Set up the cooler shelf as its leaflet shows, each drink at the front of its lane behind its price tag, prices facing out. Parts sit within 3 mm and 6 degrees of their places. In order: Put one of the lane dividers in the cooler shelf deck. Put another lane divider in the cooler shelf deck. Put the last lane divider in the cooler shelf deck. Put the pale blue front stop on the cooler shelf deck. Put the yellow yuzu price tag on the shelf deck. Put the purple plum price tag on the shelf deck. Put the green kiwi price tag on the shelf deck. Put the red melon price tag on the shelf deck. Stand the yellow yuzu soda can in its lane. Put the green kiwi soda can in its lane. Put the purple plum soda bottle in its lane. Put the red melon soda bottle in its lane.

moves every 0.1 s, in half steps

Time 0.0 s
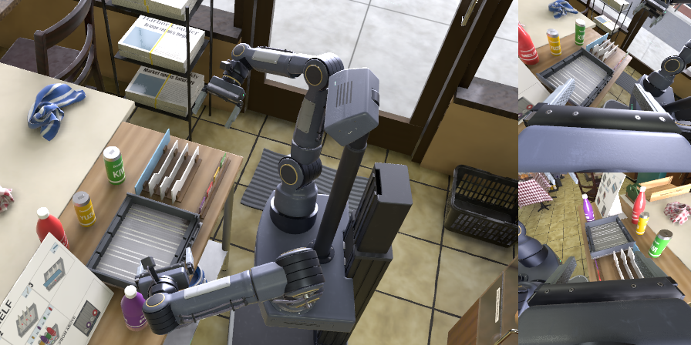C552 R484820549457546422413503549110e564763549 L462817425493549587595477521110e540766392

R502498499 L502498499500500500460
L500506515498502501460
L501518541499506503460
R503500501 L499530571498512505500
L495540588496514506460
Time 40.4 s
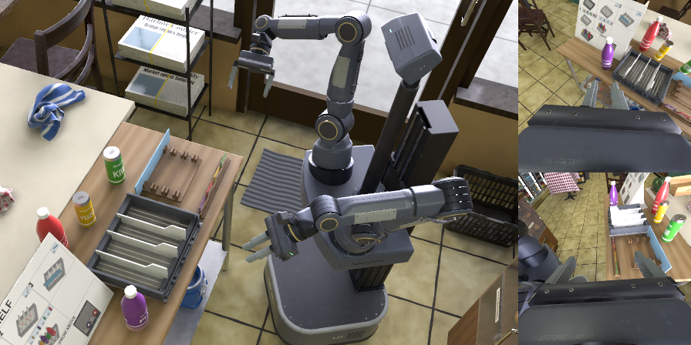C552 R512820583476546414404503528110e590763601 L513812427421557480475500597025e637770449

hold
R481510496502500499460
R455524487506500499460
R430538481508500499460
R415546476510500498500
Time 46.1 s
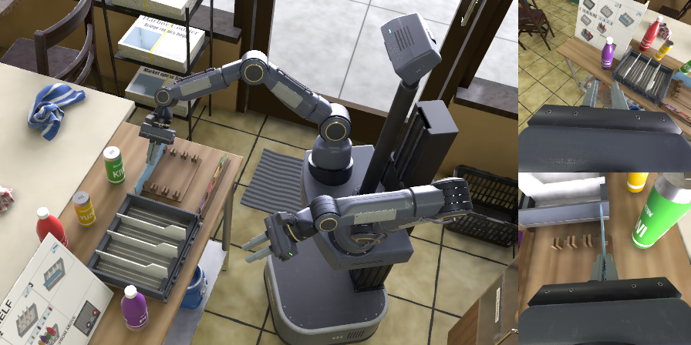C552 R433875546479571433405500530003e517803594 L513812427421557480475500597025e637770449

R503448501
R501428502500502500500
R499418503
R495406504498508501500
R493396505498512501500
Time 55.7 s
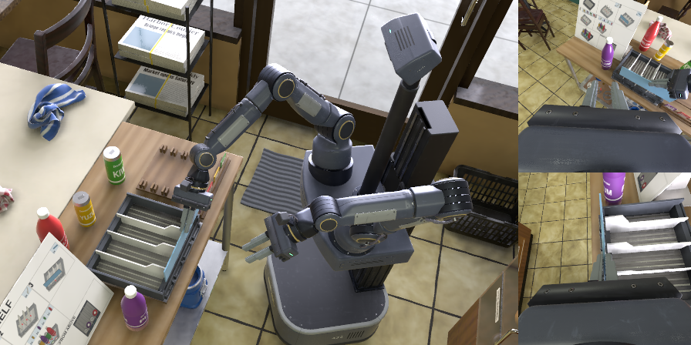C552 R469859470480572434404501530003e533783557 L513812427421557480475500597025e637770449

R491500465495500502500
R493504468
R497504484498500501500
R500500496
R501496502
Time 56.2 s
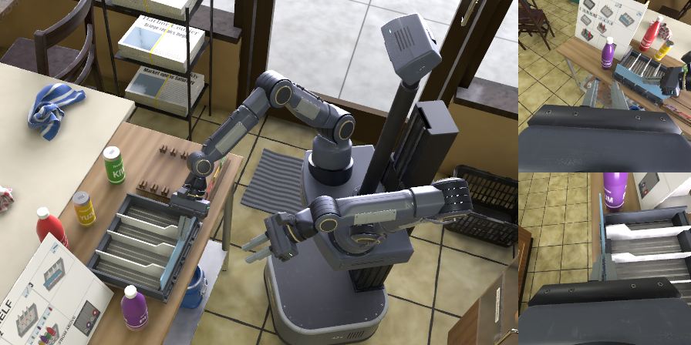C552 R467860465479571433404500530003e531786553 L513812426421557480475500597025e637770449

hold
hold
hold
R503502501
R503506501501502502500
R503510501
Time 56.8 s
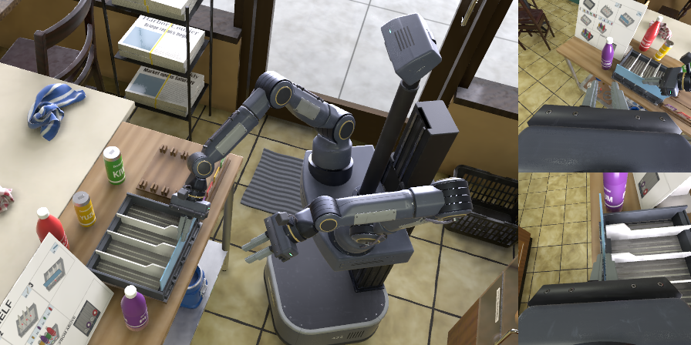C552 R467861464479571433405500530003e531786553 L513812426421557480475500597025e637770449

R501510502
R502512504
R502512504
hold
hold
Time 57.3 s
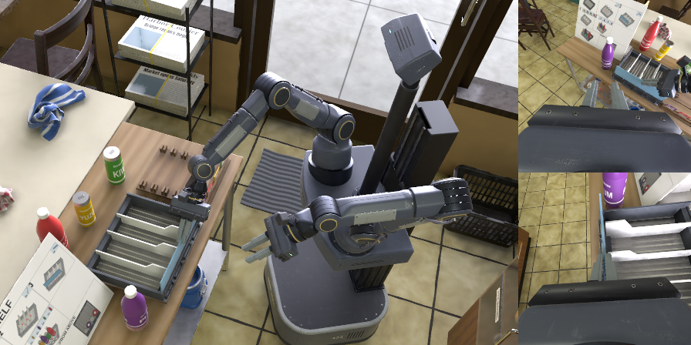C552 R467864464478571433405500530003e530787553 L513812426421557480475500597025e637770449

hold
R501520502
R501542502
R502546504
R502530504
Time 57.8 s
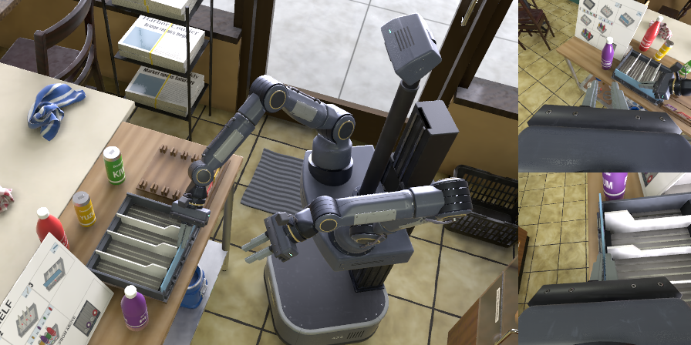C552 R467871464479571433405500530003e527790553 L513812426421557480475500597025e637770449

R503516501
hold
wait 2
R502500504502500499513
hold
hold
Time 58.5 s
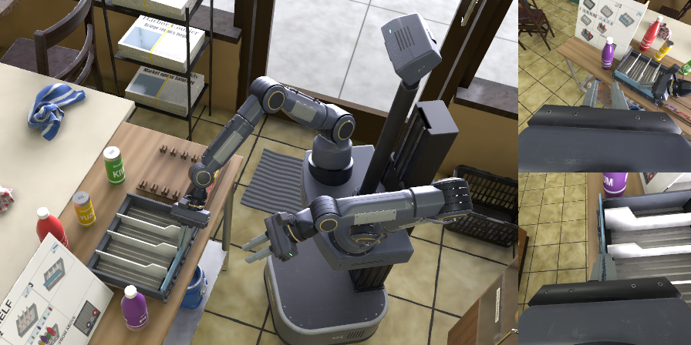C552 R467873464478571433405500530004e526792553 L513812426421557480475500597025e637770449

hold
hold
hold
hold
hold
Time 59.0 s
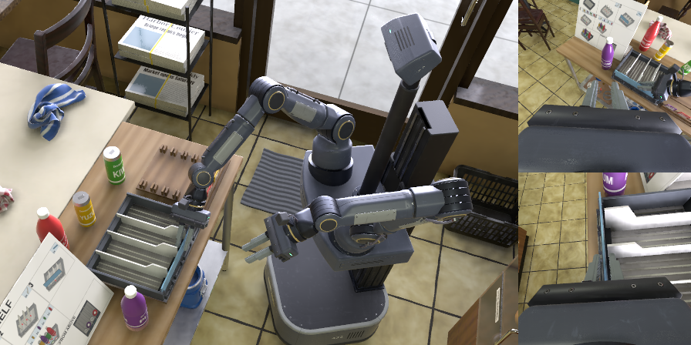C552 R467873464479572434405500530016e527791552 L513812426421557480475500597025e637770449

hold
R502472505 L497510528500504500533
R509448509 L495522557500508500500
R534434502500506500500 L491534583499510503500
R554438494500512500500 L489540599499512503500
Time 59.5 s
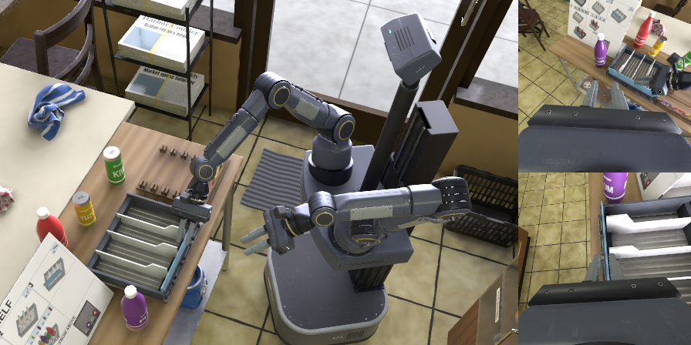C552 R470865465478572434405500532016e532786553 L511817437419557484480500598025e636769449

R532446494496522502500 L487544604499514503500
R492456508493532503500 L487546609499514503500
R450474535489536505500 L485548609501514502500
R426490559488532508500 L486546607501514502500
R422500581490524507500 L486544607501514502500
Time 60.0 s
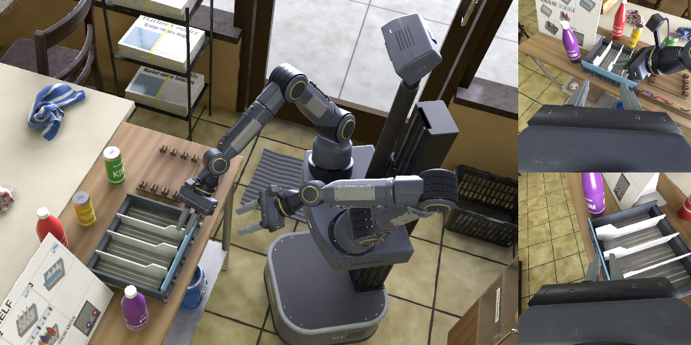C552 R465856470459566437416500555016e539779554 L507829464417555493492500600058e626765451

R430502594492516506500 L487546609501514502500
R442504600493510505500 L487544609501514502500
R448504604493508505500 L487544609501514502500
R455506605495504504500e468520602 L487544609501514502500
R458504608 L488544606501514502500
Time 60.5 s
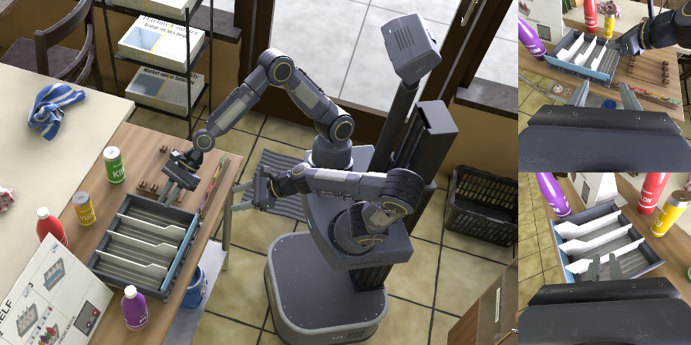C552 R449857496450560438422500563016e531782576 L504841492416555504505500600058e601764448

R465506608496498502500 L488544606502514504500
R467506609495500502500 L488546606502516504500
R476502609496502502500 L488544606501514502500
R491494609497506503500 L488544602501514502500
R511482609499514503500 L489550603499514503500
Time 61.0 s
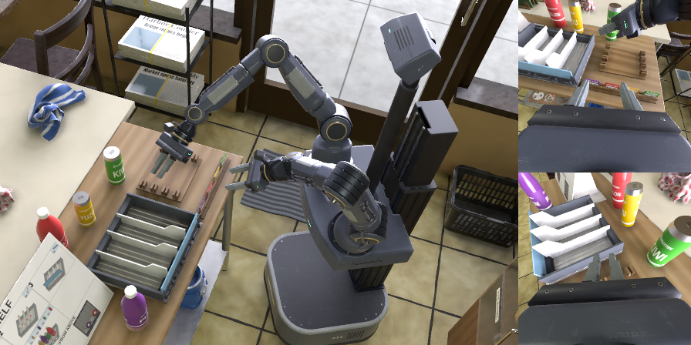C552 R442858525447557437424500564016e531786599 L500854520417553515517500598058e570770457

R532474602498522501500 L488554597499516503500
R550462594500526500500 L488562591501516502500
R562460586500530500500 L486566576503514501500
R568458584500532500500 L485562550501510502500
R569458586502532499500 L485550524501506502500
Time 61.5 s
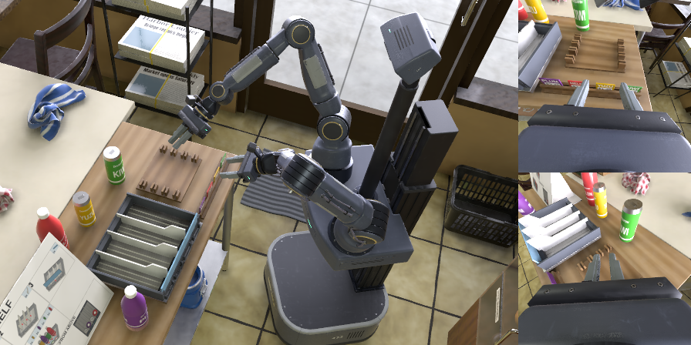C552 R455849550433556451441500581016e553774609 L496870542418552525529500596058e547784472

R569458586502532499500 L490528507
R567458582499532498500
R569456587499532498500
R570458585500532500500
R569460586500532500500
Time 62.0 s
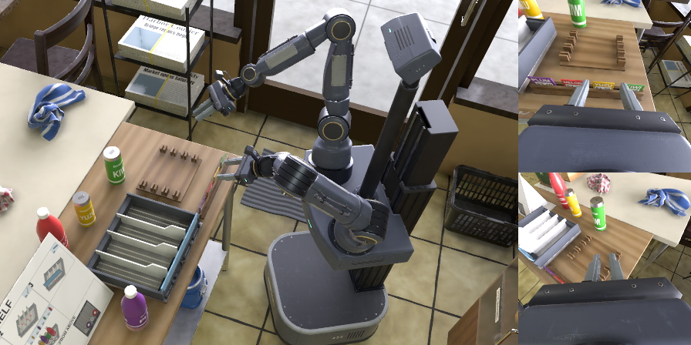C552 R472838573422557472467500594016e583764605 L494874543418551526530500595058e544787473

R569460587501532497500
R569460587501532497500e604496454
R568458584500530500500e598502450
R556464567500524500500e576504453
R542474549500518500500
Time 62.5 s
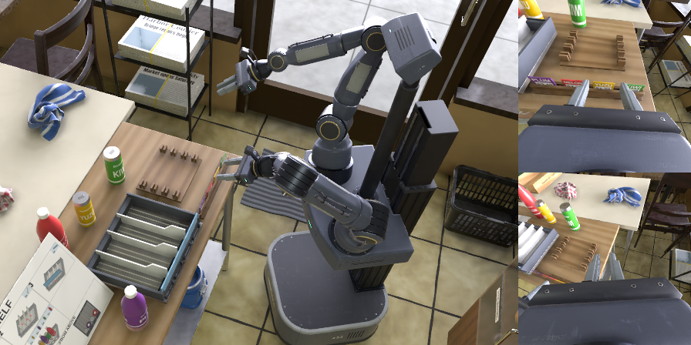C552 R489828594418557494492500600016e609763593 L494873543418551526530500595058e544787473

R523486527500510500500
hold
R503498501
hold
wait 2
R503498497
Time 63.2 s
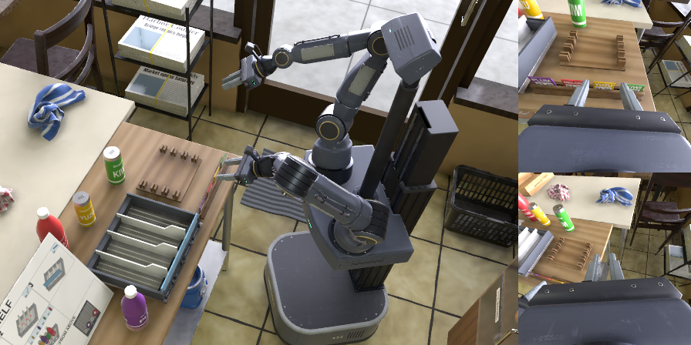C552 R492827597418557497497500600016e612764591 L494874542418551526530500595058e544787473

L503498497
hold
hold
hold
L496514502
L490528502
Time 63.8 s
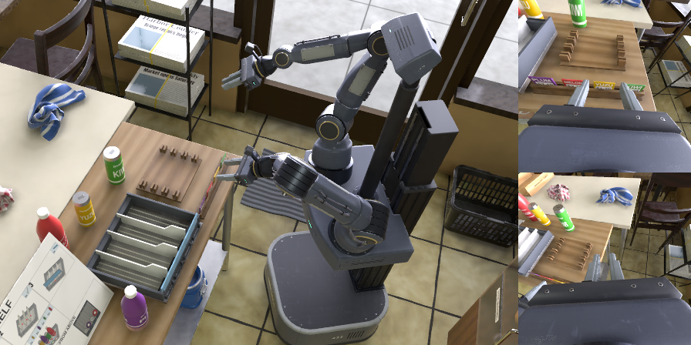C552 R492827597418557497497500600016e612763590 L494875542418552526530500595058e543788473

L486532504
L486526504
L490516502
hold
hold
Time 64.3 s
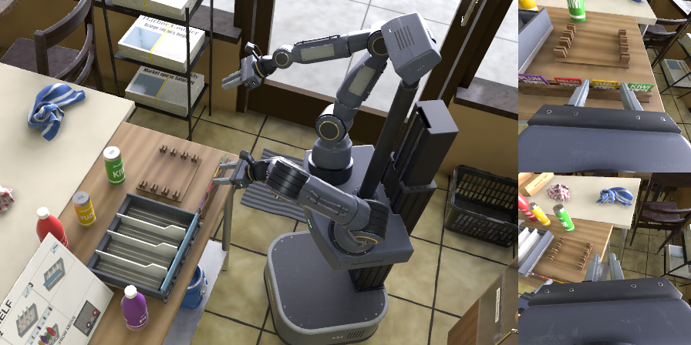C552 R492827597418557497497500600016e612764590 L491880543418551526530500595058e539793474

hold
hold
L502498499500500500485
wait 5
L502500499500500500495
hold
hold
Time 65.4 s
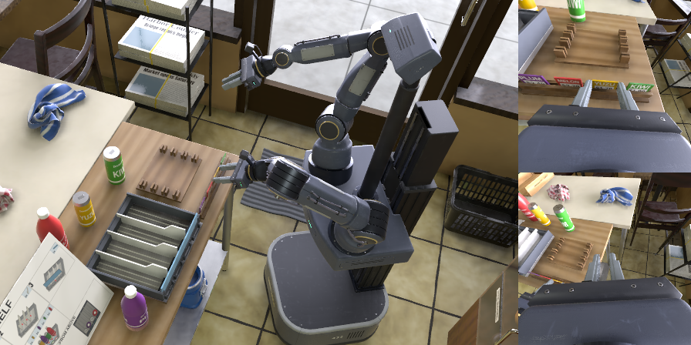C552 R492827597418557497497500600016e612763591 L491880543418552526530500595047e539793474

L504474498
L504448494498500501500
L504428474
L502422446496500502500
L503440418
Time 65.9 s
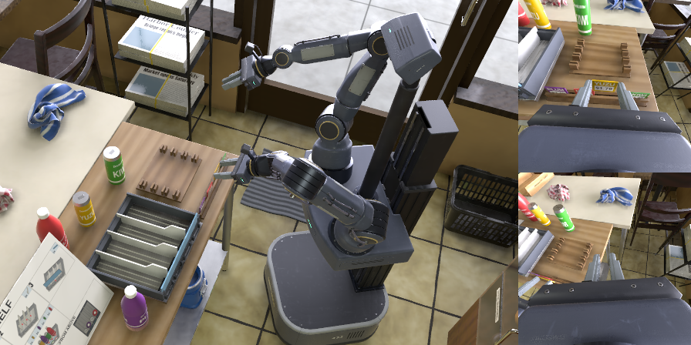C552 R492827597418557497497500600016e612764591 L491866536418551525530502595047e549783467

L503464398496500502500
R501498497 L501484390
L501494390498500501500
L499498389496500502500
L494498387
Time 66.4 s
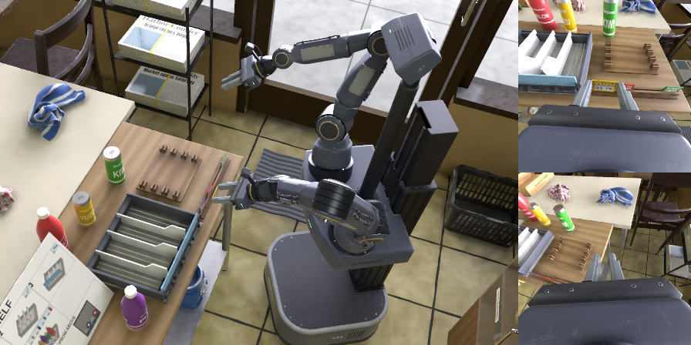C552 R492827597418557497497500600016e612763591 L491863507417551524531505595047e565776447

L488498389496500502500
L481498388
L476498391496498502500
L472498392
L466498395498500501500
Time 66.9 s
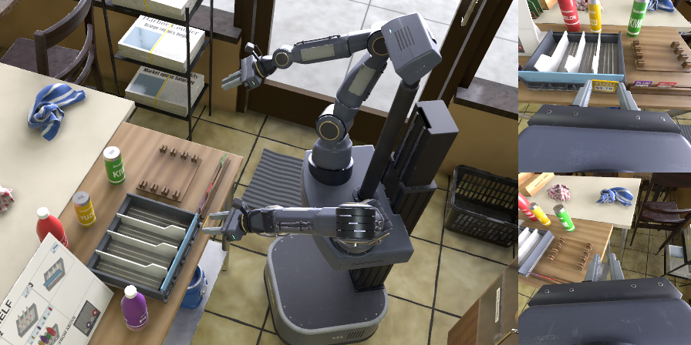C552 R492827597418557497497500600016e612763591 L484863478417551522530507595047e578778433

L462498394496500502500
L456500395
L453500403498500501500
L447498401496500502500
L446500404
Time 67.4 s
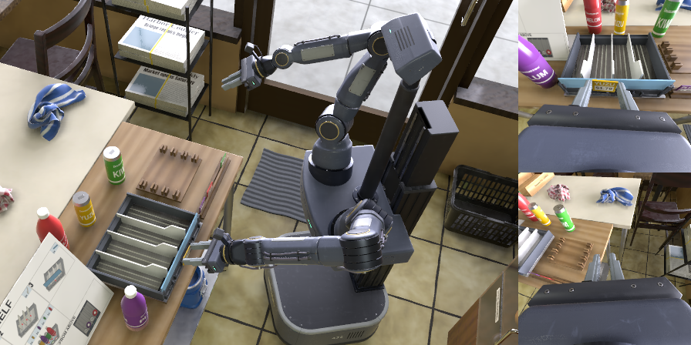C552 R492827597418557497497500600016e612763591 L472863451417551521530510595047e582787419

L444506404496498502500
L448514412
L465528441
L483536466499500503500
L495524489
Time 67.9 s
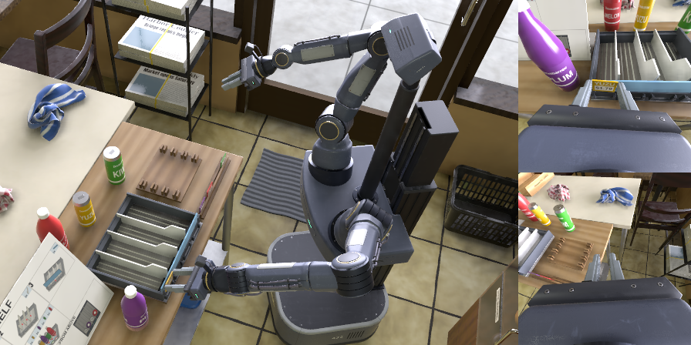C552 R492827597418557497497500600016e612763590 L462869435416551520530512595047e578801410

L499508498498500501500
hold
hold
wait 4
L502498504
hold
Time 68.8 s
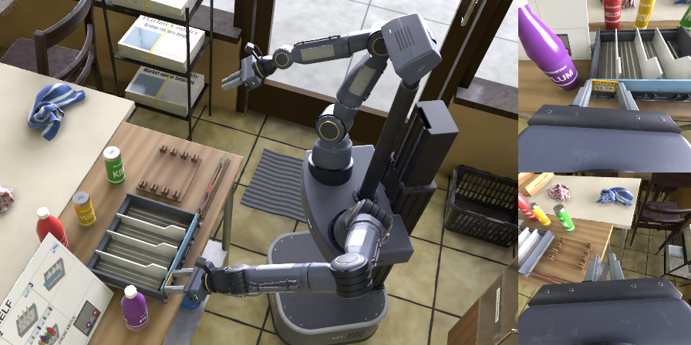C552 R492827597418557497497500600016e612763590 L462870435416551520530512595047e578801410

hold
hold
L503504501501500497500
L503508501
L501510502499500498500
L499508503
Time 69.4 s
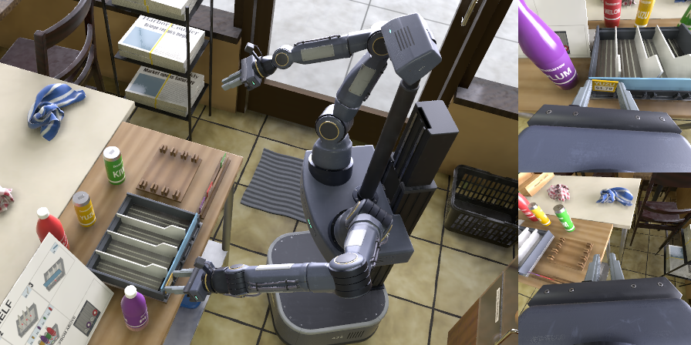C552 R492827597418557497497500600016e612763590 L462872435417552520530512595047e577802410

L499506503
L501506502
L502506504
L502508505502500499500
L503514501510500498500
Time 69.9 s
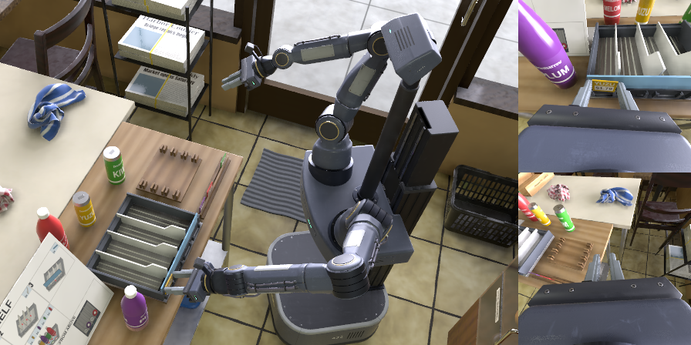C552 R492827597418557497497500600016e612763590 L461874436417552520530512595047e576803410

L504520498515500495500
L503520497515500495500
L502516499514500496500
L502510499
hold
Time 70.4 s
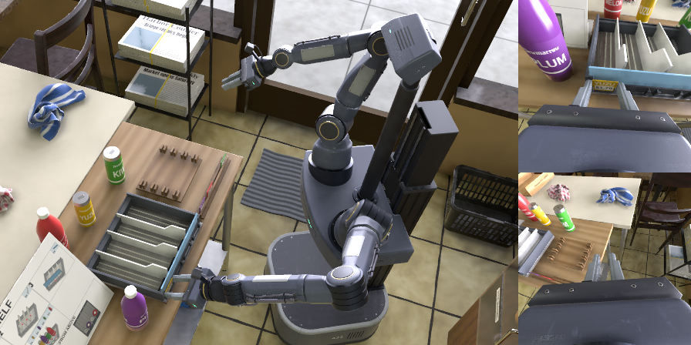C552 R492827597418557497497500600016e612763590 L461878435419552526530499595047e576810405

hold
L501498502500500500510
hold
hold
hold
hold
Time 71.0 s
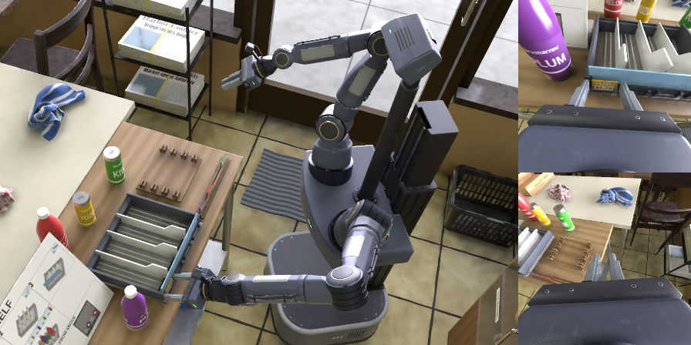C552 R492827597418557497497500600016e612763590 L461879435419552526530499595057e576810405

hold
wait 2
L514480502
L526466510
L534466542
L534478577
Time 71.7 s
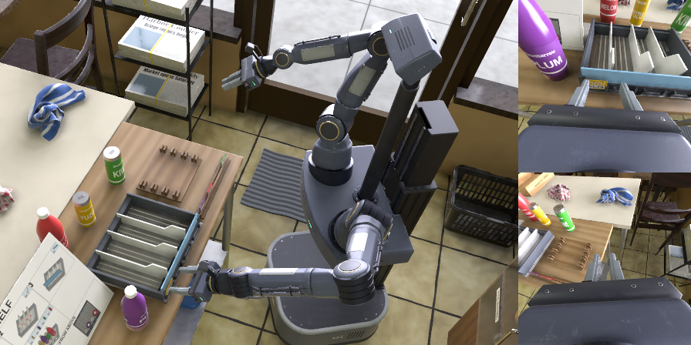C552 R492826597418557497497500600016e612763590 L466873440419552526530499595057e580805407

L535484598
L534486601
L532490602e475446553
L531492600
L531492600
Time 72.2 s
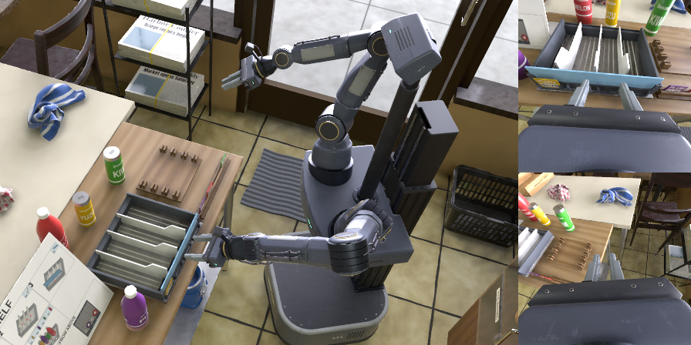C552 R492827597418557497497500600016e612764590 L475871467419552526530499595057e575791419

L531492600
L530492598
L531492600498500501500
L531494600
L530496603
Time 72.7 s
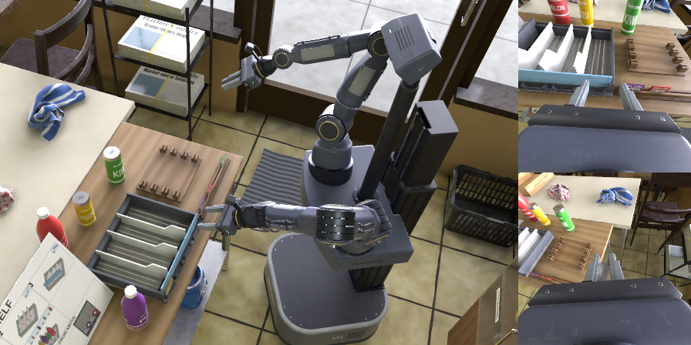C552 R492827597418557497497500600016e612764590 L482869493418552525530500595057e566783434

L527500600
L522506595501500502500
L509518564
L495526533
L491518510
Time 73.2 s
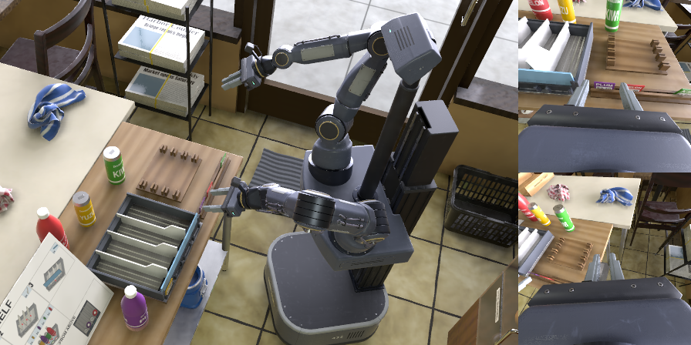C552 R492827597418557497497500600016e612764590 L484873510418551525529500596057e554785445

L497506503
hold
hold
hold
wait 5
L496514500
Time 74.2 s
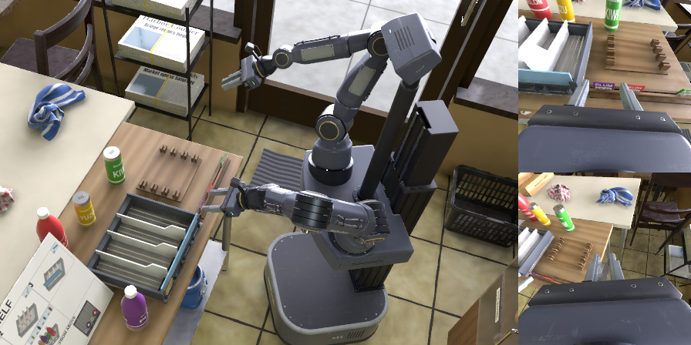C552 R492827597418557497497500600016e612764590 L484874510418551525530500595057e553786445

L489530500
L486534502
L486528504e475522507
L493516503
hold
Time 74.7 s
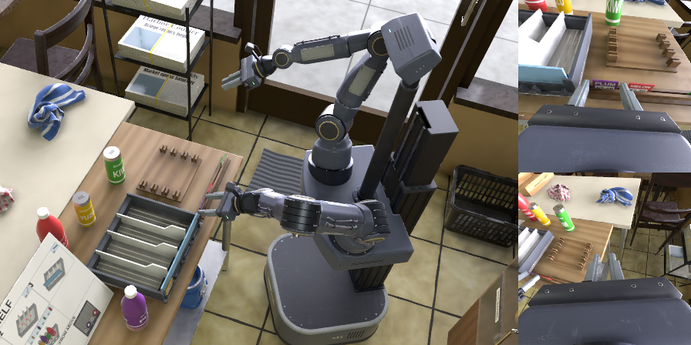C552 R492827597418557497497500600016e612764590 L481881511418551525530500595057e547792446

hold
L502498499
hold
hold
L502498499500500500485
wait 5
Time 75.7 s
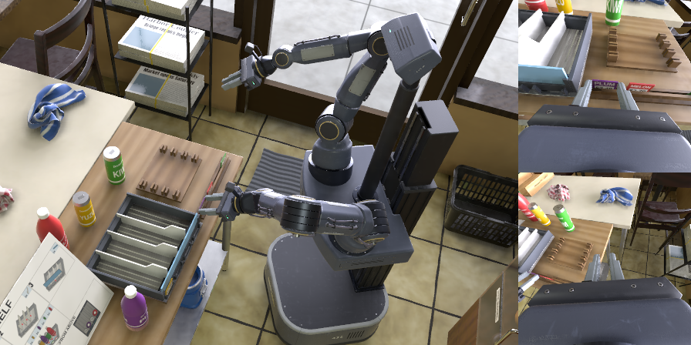C552 R492827597418557497497500600016e612764590 L481881510418551525530500595047e547792446

hold
hold
L502476499
L508456492
L527454466498500501500
L544466437
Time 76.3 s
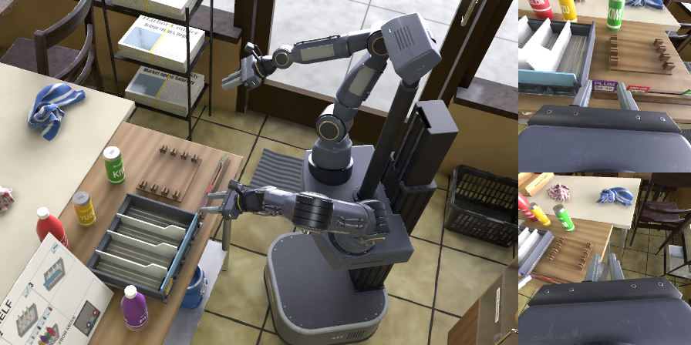C552 R492827597418557497497500600016e612764590 L484873506418551525530501595047e553786445

L553478417496500502500
L553484413
L546488412496500502500
L537488405495500502500
L513488402494500501500
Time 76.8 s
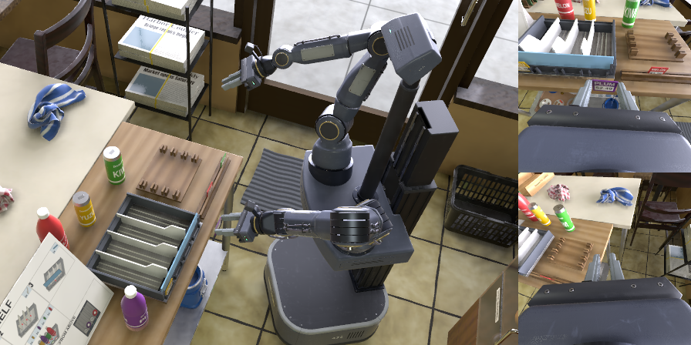C552 R492827597418557497497500600016e612764591 L495870482417551523530505595047e575780431

L492486398494500501500
L464486409495500502500
L443486416
L425488430496500502500
L419490440495500502500
